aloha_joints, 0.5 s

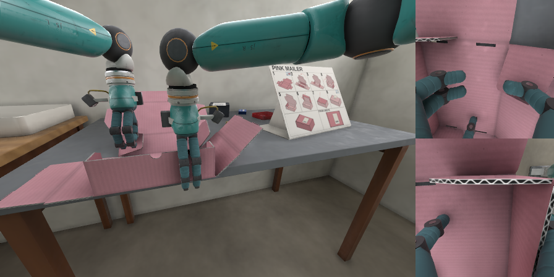R joints 95 44 -74 96 -101 84 75, 502 -65 15, 4 0 -100, -100 2 -4, 104, tips 0 -61 146, 12 60 147, -12 60 147. L joints 104 32 -75 56 -87 90 45, 591 65 47, -13 -1 -99, 99 -2 -13, 47, tips 0 33 129, 12 -32 131, -12 -32 131. Torso joints 413. Base. Camera 189 -26 203, 90 -26 -36, -28 -96 0
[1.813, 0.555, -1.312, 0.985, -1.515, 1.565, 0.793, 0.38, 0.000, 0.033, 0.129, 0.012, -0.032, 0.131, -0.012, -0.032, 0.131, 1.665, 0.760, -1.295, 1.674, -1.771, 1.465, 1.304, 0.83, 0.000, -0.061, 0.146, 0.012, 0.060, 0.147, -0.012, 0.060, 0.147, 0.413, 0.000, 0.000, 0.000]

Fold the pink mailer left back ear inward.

[1.819, 0.806, -1.265, 1.189, -1.462, 1.638, 0.760, 0.68, 0.000, 0.057, 0.145, 0.012, -0.055, 0.146, -0.012, -0.055, 0.146, 1.656, 0.749, -1.299, 1.645, -1.745, 1.470, 1.279, 0.71, 0.000, -0.052, 0.147, 0.012, 0.059, 0.147, -0.012, 0.059, 0.147, 0.413, 0.000, 0.000, 0.000]
